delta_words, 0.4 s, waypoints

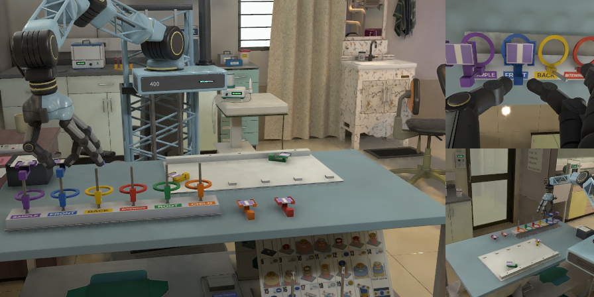R -410 358 1194, 5 99 14, 99 -7 15, 21, tips 0 -23 174, 30 98 175, 0 21 177, -30 101 174. Base. Camera 524, 0 27 96, 100 1 0

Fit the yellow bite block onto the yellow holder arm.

R right 29 up 29 away 31 tipnear 1 cw 22 open 6t500498501i500526483m500503501r500522484
